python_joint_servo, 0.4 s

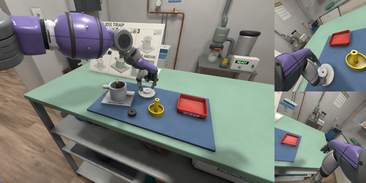R joints 162 49 -77 131 -81 115 -76, 388 -161 217, 0 0 -100, 91 -42 0, 96, tips 15 -12 123, 21 106 124, 4 106 125, -13 107 122. L joints -30 137 61 84 117 -44 -13, 634 161 46, 0 0 -100, -72 70 0, 24, tips 15 -19 124, 15 -74 125, 7 -43 73, -10 -41 63. Torso joints 285. Head 22 34. Camera 205 33 325, 77 31 -56, 38 -93 0
right.servo_j([2.820, 0.850, -1.342, 2.292, -1.416, 2.001, -1.334])
right.gripper.move(0.096)
right.move_thumb(0.015, -0.012, 0.123)
right.move_index(0.021, 0.106, 0.124)
right.move_middle(0.004, 0.106, 0.125)
right.move_ring(-0.013, 0.107, 0.122)
left.servo_j([-0.532, 2.396, 1.062, 1.464, 2.044, -0.770, -0.231])
left.gripper.move(0.024)
left.move_thumb(0.015, -0.019, 0.124)
left.move_index(0.015, -0.074, 0.125)
left.move_middle(0.007, -0.043, 0.073)
left.move_ring(-0.010, -0.041, 0.063)
torso.move(0.285)
head.move(0.385, 0.595)

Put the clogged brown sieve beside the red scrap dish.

left.servo_j([-0.383, 2.277, 1.083, 1.528, 2.085, -0.929, -0.254])
left.gripper.move(0.014)
left.move_thumb(0.015, -0.026, 0.124)
left.move_index(0.015, -0.066, 0.126)
left.move_ring(-0.010, -0.040, 0.065)
